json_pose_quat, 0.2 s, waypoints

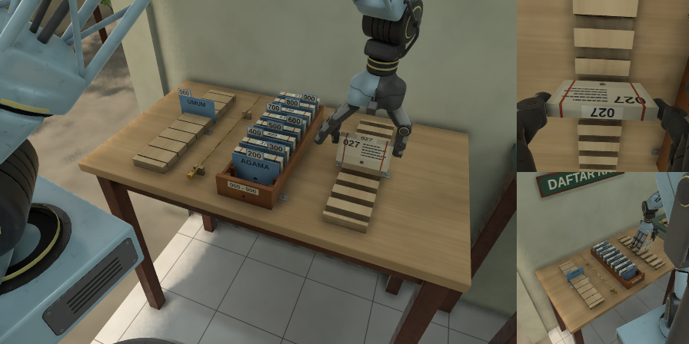R 692 -304 126, 0 0 -100, -13 99 0, 119, tips 0 -73 177, 30 104 172, 0 69 179, -30 106 171. Base. Camera -18 -456 613, 65 41 -64, 52 -85 -2
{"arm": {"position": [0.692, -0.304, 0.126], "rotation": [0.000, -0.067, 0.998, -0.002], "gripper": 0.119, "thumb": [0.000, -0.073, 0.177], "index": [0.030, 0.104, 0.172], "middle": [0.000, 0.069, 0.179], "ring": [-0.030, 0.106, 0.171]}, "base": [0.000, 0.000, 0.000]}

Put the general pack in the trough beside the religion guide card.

{"arm": {"position": [0.666, -0.269, 0.201], "rotation": [0.000, -0.067, 0.998, 0.006], "gripper": 0.105, "thumb": [0.000, -0.065, 0.178], "index": [0.030, 0.094, 0.176], "middle": [0.000, 0.056, 0.180], "ring": [-0.030, 0.103, 0.173]}}
